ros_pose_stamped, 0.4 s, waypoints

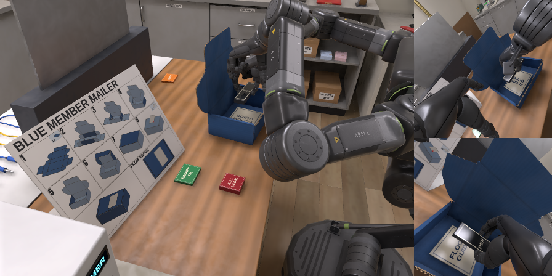R 512 41 119, 0 0 -100, 100 8 0, 32, tips 15 23 124, 23 70 125, 6 70 125, -10 43 56, -22 42 51. L 435 218 250, -1 0 -100, -94 34 1, 96, tips 15 12 123, 24 -104 125, 6 -106 125, -10 -40 66, -22 -39 59. Base. Camera 142 959 637, 40 -70 -59, -87 -49 0
right_pose: {position: {x: 0.5118, y: 0.0408, z: 0.1186}, orientation: {x: 0.677, y: 0.736, z: 0.000, w: 0.001}}
right_gripper: {position: 0.0316}
right_thumb: {thumb_x: 0.0155, thumb_y: 0.0235, thumb_z: 0.1241}
right_index: {index_x: 0.0232, index_y: 0.0701, index_z: 0.1248}
right_middle: {middle_x: 0.0062, middle_y: 0.0701, middle_z: 0.1249}
right_ring: {ring_x: -0.0100, ring_y: 0.0427, ring_z: 0.0559}
right_little: {little_x: -0.0221, little_y: 0.0416, little_z: 0.0506}
left_pose: {position: {x: 0.4345, y: 0.2182, z: 0.2499}, orientation: {x: 0.574, y: -0.819, z: -0.002, w: 0.003}}
left_gripper: {position: 0.0960}
left_thumb: {thumb_x: 0.0151, thumb_y: 0.0121, thumb_z: 0.1227}
left_index: {index_x: 0.0236, index_y: -0.1040, index_z: 0.1249}
left_middle: {middle_x: 0.0064, middle_y: -0.1060, middle_z: 0.1252}
left_ring: {ring_x: -0.0098, ring_y: -0.0398, ring_z: 0.0661}
left_little: {little_x: -0.0216, little_y: -0.0389, little_z: 0.0593}
base: {forward: 0.0000, left: 0.0000, turn_left: 0.000}

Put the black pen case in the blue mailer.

right_pose: {position: {x: 0.5118, y: 0.0581, z: 0.1179}, orientation: {x: 0.673, y: 0.740, z: 0.002, w: 0.002}}
right_gripper: {position: 0.0169}
right_thumb: {thumb_x: 0.0163, thumb_y: 0.0357, thumb_z: 0.1210}
right_index: {index_x: 0.0229, index_y: 0.0641, index_z: 0.1232}
right_middle: {middle_x: 0.0063, middle_y: 0.0648, middle_z: 0.1231}
right_ring: {ring_x: -0.0101, ring_y: 0.0428, ring_z: 0.0558}
right_little: {little_x: -0.0218, little_y: 0.0416, little_z: 0.0505}
left_pose: {position: {x: 0.4344, y: 0.2176, z: 0.2499}, orientation: {x: 0.574, y: -0.819, z: -0.002, w: 0.003}}
left_thumb: {thumb_x: 0.0153, thumb_y: 0.0130, thumb_z: 0.1231}
left_index: {index_x: 0.0237, index_y: -0.1057, index_z: 0.1242}
left_middle: {middle_x: 0.0064, middle_y: -0.1061, middle_z: 0.1252}
left_ring: {ring_x: -0.0099, ring_y: -0.0400, ring_z: 0.0655}
left_little: {little_x: -0.0209, little_y: -0.0395, little_z: 0.0595}
base: {forward: 0.0001, left: 0.0001, turn_left: 0.000}
